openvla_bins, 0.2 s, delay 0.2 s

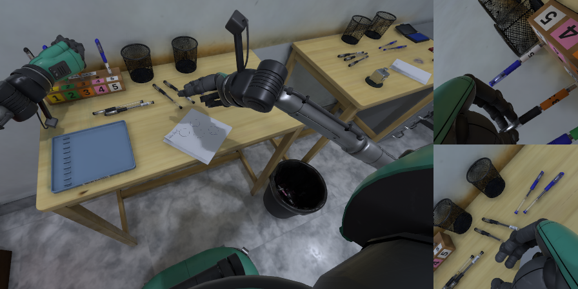R -71 -127 472, -91 12 40, 31 -44 84, 19, tips 15 30 124, 24 64 125, 6 64 126, -10 40 66, -21 39 59. L -407 -259 526, -47 -76 46, -88 34 -33, 6, tips 15 -36 124, 23 -57 125, 6 -56 125, -10 -43 56, -22 -41 51. Base. Head -24 46. Camera 1226, 8 -56 -83

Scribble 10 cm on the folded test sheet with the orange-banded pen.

128 128 128 128 128 128 51 128 128 128 128 128 128 128 128 128 128 128 128 128 128 128 128 128 128 128 128 128 0 128 128 128 128 128 128 128 128 128 128 128 128 128 128 128 128 128 128 128 128
